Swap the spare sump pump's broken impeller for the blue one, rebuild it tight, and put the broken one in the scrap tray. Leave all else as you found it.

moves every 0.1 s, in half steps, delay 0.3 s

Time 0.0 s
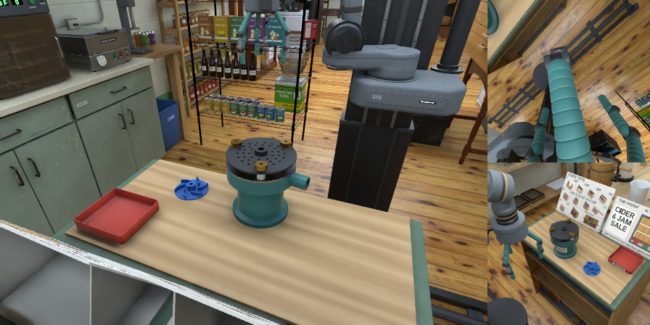C531 R513552491500600500408500538128e570465483

hold
B500497500
B500488500
B500477500
B499465500
B499455500
B499447500
B499441500
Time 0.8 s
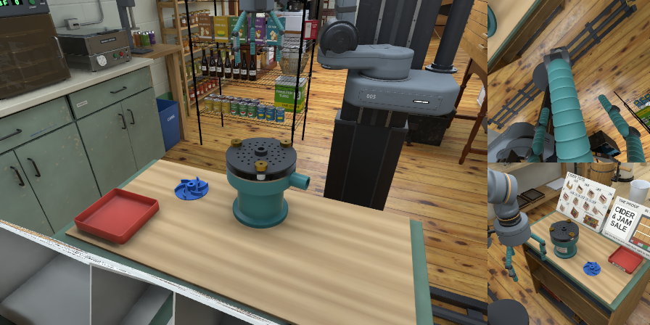C531 R507552493500600500408500538128e565465485

B499436500
B499434500
B499434499
B499437499
B499441500
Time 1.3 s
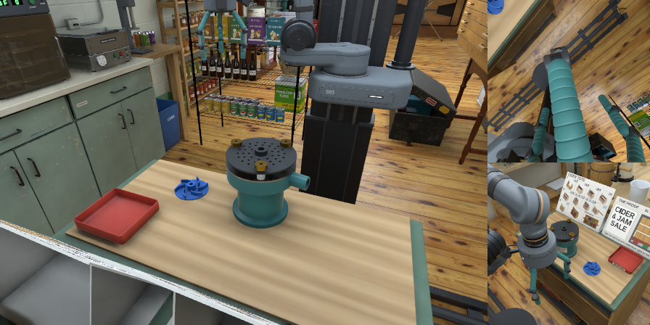C531 R479552506500600500408500538128e539465496

B499447500
B500455500
B500464500
B499475500
B500487500
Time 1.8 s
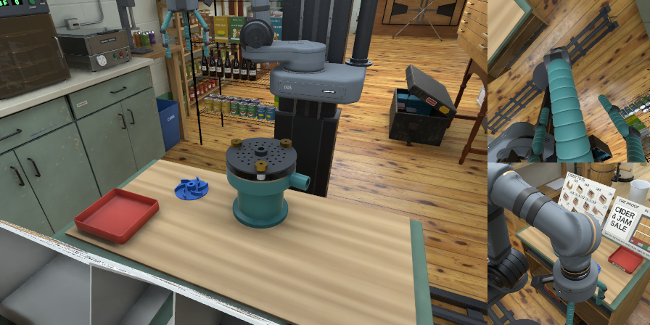C531 R449553519500600500408500538128e508465510

hold
hold
hold
hold
hold
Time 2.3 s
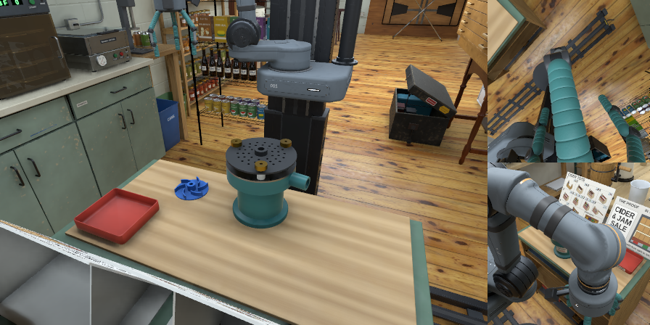C531 R440552522500600500408500538128e497465514

hold
hold
hold
hold
R513504474500538500460
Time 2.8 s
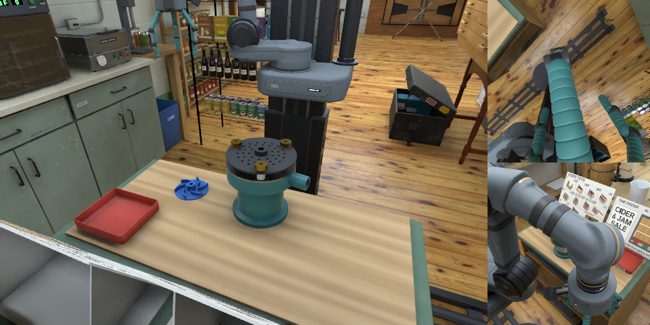C531 R441552522500600500408500538128e497465514

R526510444500576500460
R542516410500590500460
R551518391500590500460
R557520384500590500460
R559522380500590500460
R560522378500590498460
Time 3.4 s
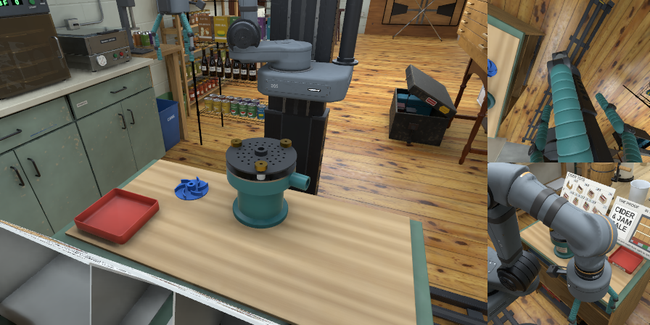C531 R446554511500600500433500574113e502465507

R558520378498590498460
R558522378498590500461
R560522378498592500500
R560522378498592500500
R558520378500590500500
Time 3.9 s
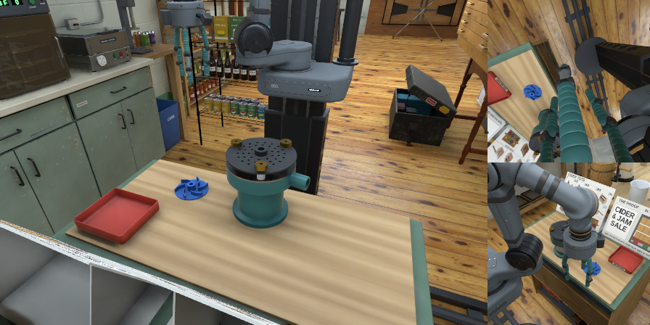C531 R461560479500600501511499599068e515465490

R560520378500590500500
R560520378498592502500
R558516378498592502500
R558510378498592502500
R553506383498590502500
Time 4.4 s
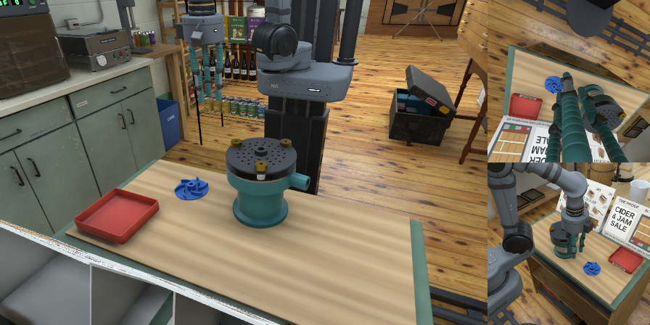C531 R477566446501600502582498558038e520465473

R548504397498590502500
R536504423498592500500
R523504451496586499500
R508504477496554501500
hold
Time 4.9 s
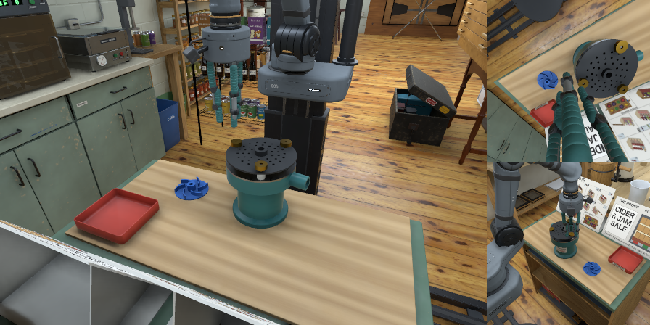C531 R491569418500600502599500485038e525468455

hold
hold
R496518497
R494536497
R496542497
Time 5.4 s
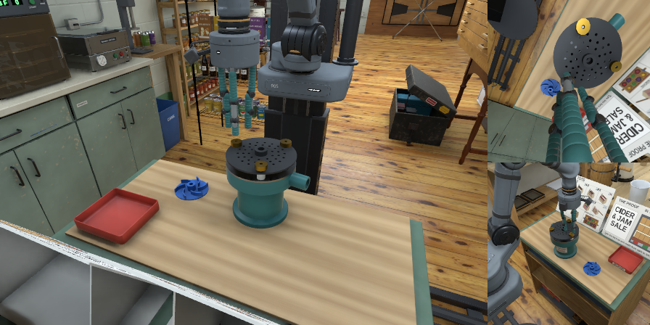C531 R495570409500600500580500440038e526469451

R498536498
R500526500
R500516500
R500508500
hold
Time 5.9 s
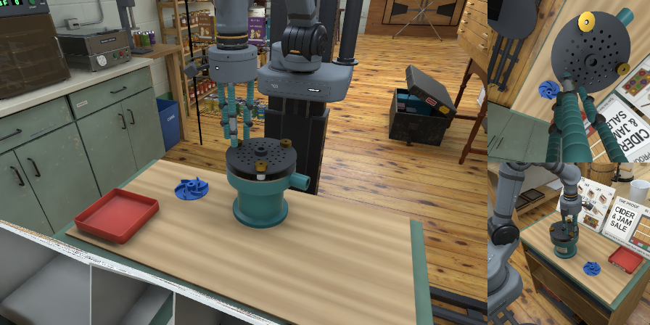C531 R494578408500600500580500440038e524471447

hold
hold
R500500500500498500480
R500500500500486498500
R500498500500446500500
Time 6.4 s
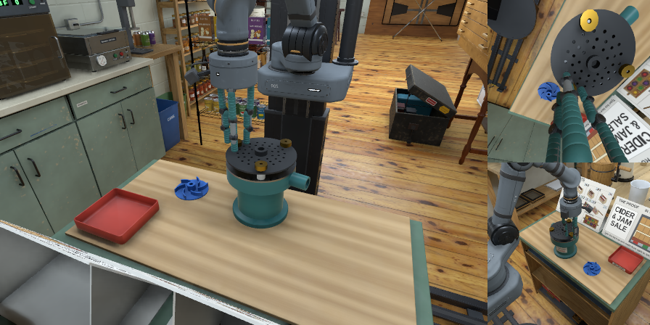C531 R494580408500600500580500440038e523472447

R500498500500406500500
R498500502500386500500
R498500502500380500500
R498498500500380500500
R498498500498382500490
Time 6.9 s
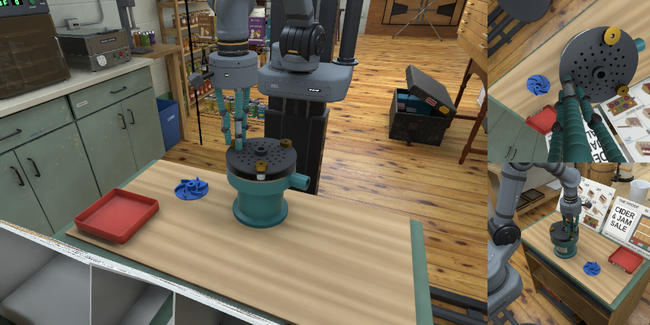C531 R494580408500600500599500485025e522472447

R498498500498382500500
R498498500498382500500
R498498500498380500500
R498498500498380500500
R500498500498382500500
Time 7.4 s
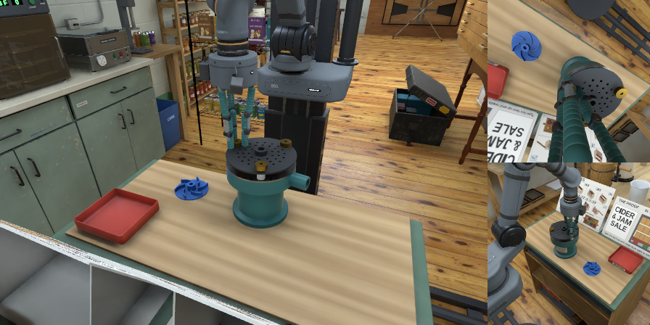C531 R494580408500600500558499582024e519471448

R500498500498382500500
R500498500500382500500
R500498500500382500500
R500498500500382500500
R500498500500380500500
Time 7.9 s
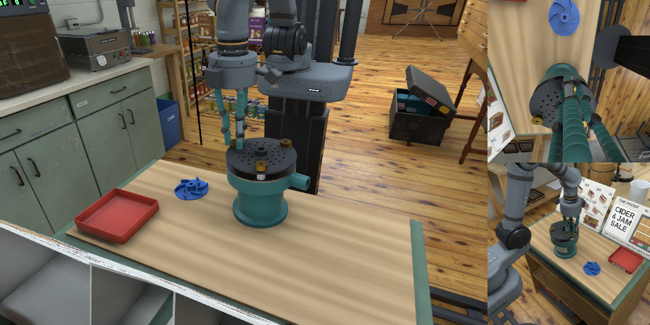C531 R494580408500600500452500588024e516470449

R500496500500380500500
R500496502500382500500
R500496502500382500500
R500496502500382498500
R500496502500382498500
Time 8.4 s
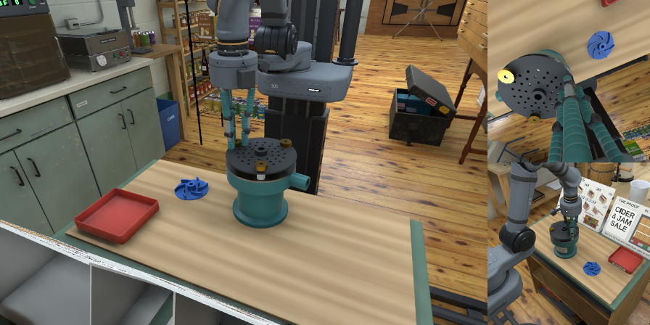C531 R494580408500600500400500496024e512470451

R500496502500382500500
R500496502498382500500
R500496502498382500500
R500496502500380500500
R498496502500380500500
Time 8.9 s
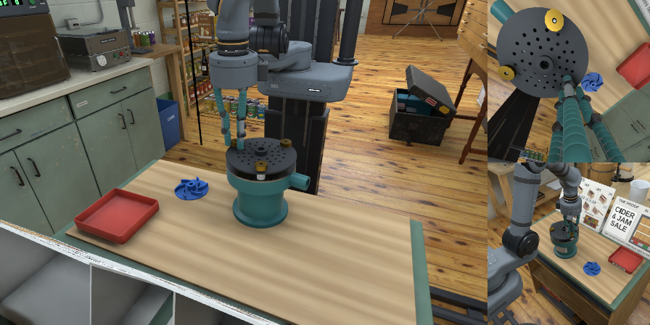C531 R494580408500600500449500414024e509470452

R498496502500382500500
R498494502500390500500
R498494502500430500500
hold
hold
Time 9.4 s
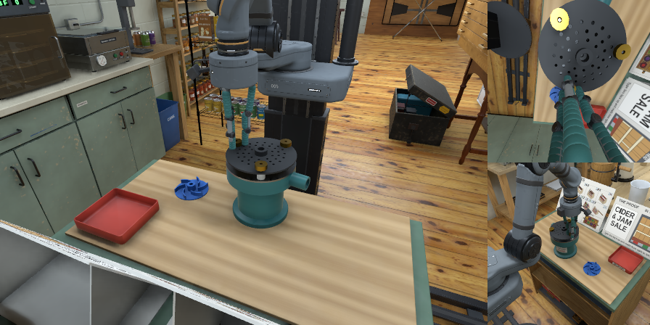C531 R494580408500600500562500422024e506471454

R498496502500500500500
hold
hold
R498496502500504500510
R498498502500516500509
R498498502500556500500
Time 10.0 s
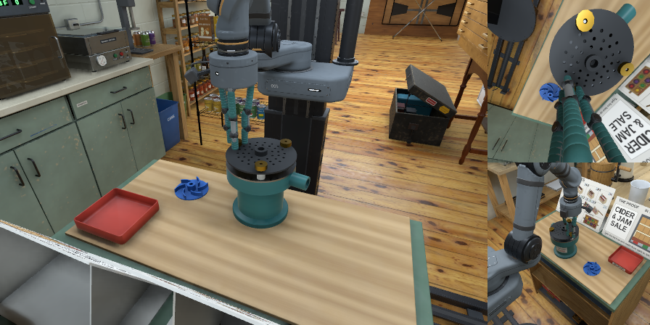C531 R494580408500600500577500437024e505471454

R500500500500596500500
R502502498500616500500
R500502500500620500500
R500500500502620500500
R500500500502618500500
